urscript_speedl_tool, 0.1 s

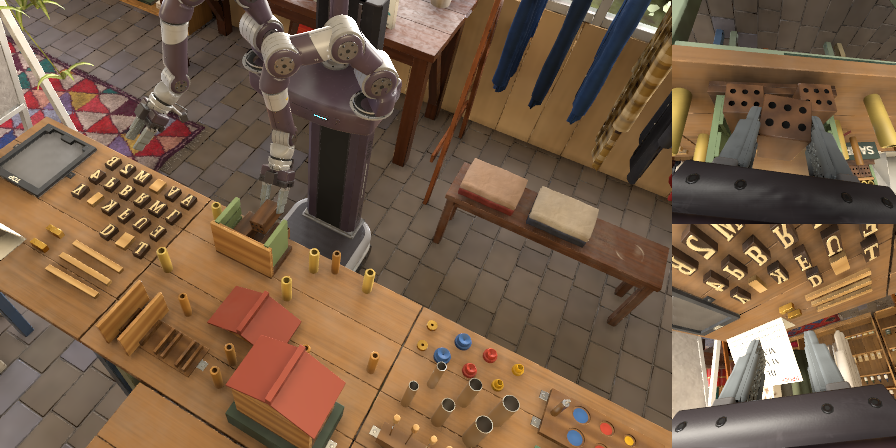R -524 1119 1127, -58 70 -42, 59 0 -81, 44. L -118 1256 1009, -15 80 -58, 87 -18 -46, 48. Base. Camera 1352, 5 80 60, 100 -6 0

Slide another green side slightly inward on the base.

speedl(in_tool([0.000, 0.000, 0.000, 0.00, 0.00, 0.00]), a=5) # right
rq_move(136) # right
speedl(in_tool([-0.006, -0.016, 0.002, 0.07, 0.02, -0.06]), a=5) # left
rq_move(148) # left
set_base([0.000, 0.000, 0.00])
